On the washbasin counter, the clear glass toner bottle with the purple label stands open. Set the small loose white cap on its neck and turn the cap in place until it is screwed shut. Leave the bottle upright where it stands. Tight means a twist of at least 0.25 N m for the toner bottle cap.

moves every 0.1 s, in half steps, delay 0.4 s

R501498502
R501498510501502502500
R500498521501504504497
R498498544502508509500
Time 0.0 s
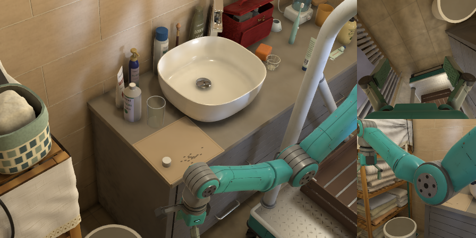C545 R525795428491599493466503594096

R493498569503512513493
R490500593503516516500
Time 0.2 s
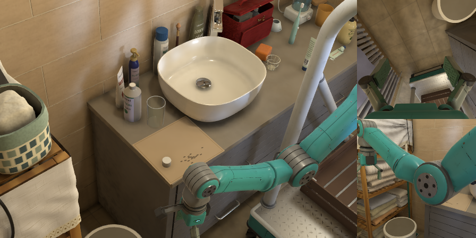C545 R525795429491599493466503594096

R490500608504520520490
R490500617505522522500
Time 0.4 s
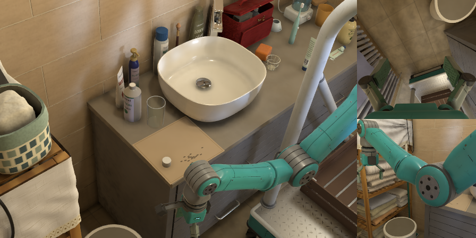C545 R524796432488599494468502595096

R490500617505520522490
R488500615504520523500
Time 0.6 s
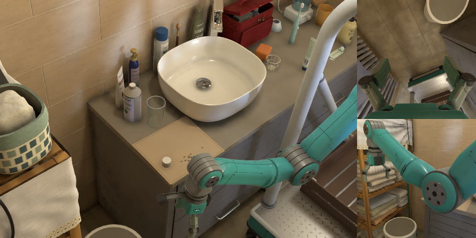C545 R523796441483598496474499596096

R490504617504522523497
R490512617502520524500
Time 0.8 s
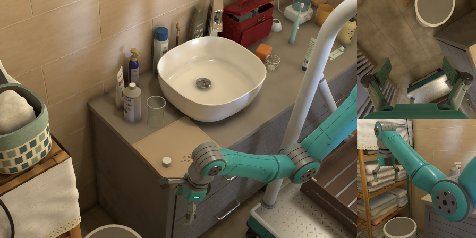C545 R522796453475597499482496598087

R490520614501520523497
R489530610501520523500
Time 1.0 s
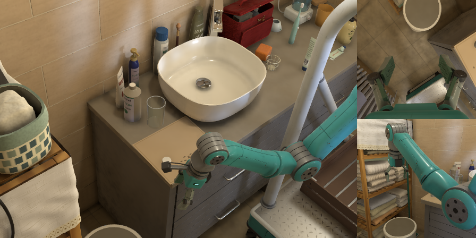C545 R520796466467594502490494599082

R489538607501520526497
R491548603499518527500
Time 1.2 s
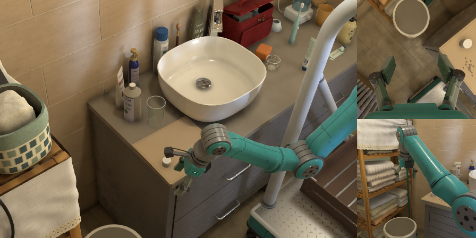C545 R519797479459591506499493600079

R493556596498516525500
R494554582498516523500
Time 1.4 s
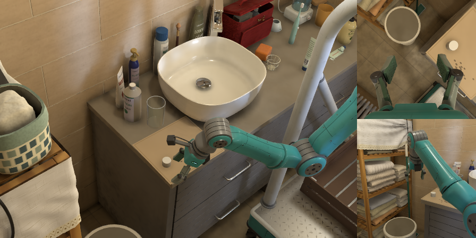C545 R518800492452587510507493600076

R495546565498514520497
R498534547499508514500
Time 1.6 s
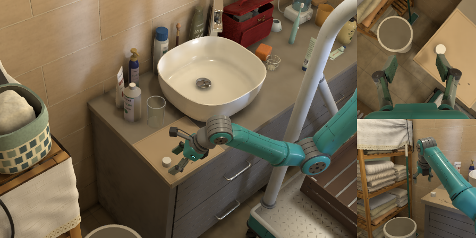C545 R516805504444582513515494599073

R498522528501504510500
R499510514
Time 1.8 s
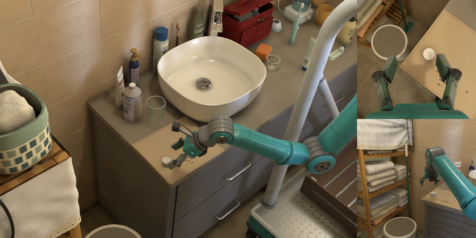C545 R515811514438577516521497598073

R501504504500502503500
hold
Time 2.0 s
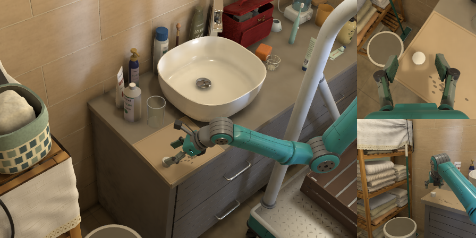C545 R514816521434573518526499597070

hold
hold
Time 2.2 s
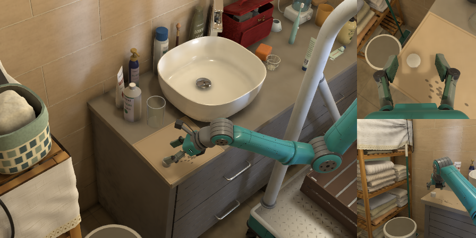C545 R514818523432571519527500596070

hold
R503496500
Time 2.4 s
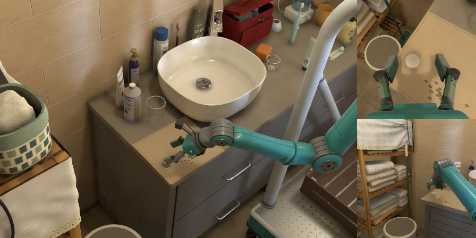C545 R514819524432571519527500596070

hold
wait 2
R495500497
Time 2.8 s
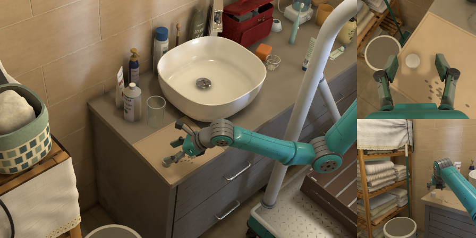C545 R514819523432571519528500596070

R491506492500500500491
R491520492
R493530495500500500482
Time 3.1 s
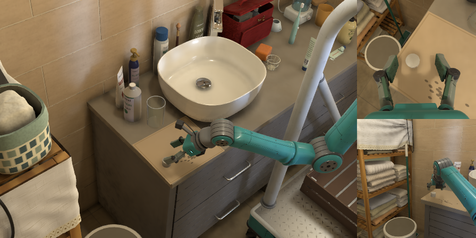C545 R514818523432571519528500596070

R497530500
R498524501500500500492
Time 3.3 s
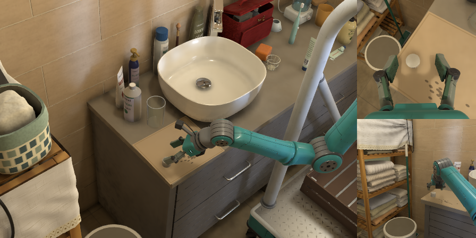C545 R514819523432571519528500596070

R500516500
R501508502
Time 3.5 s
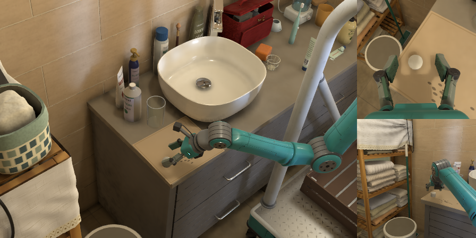C545 R512821522432571519528500596068

hold
hold
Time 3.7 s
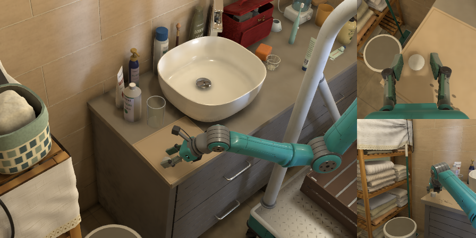C545 R512825522432571520528500596052

R503498500500500500460
R503498500500500500460
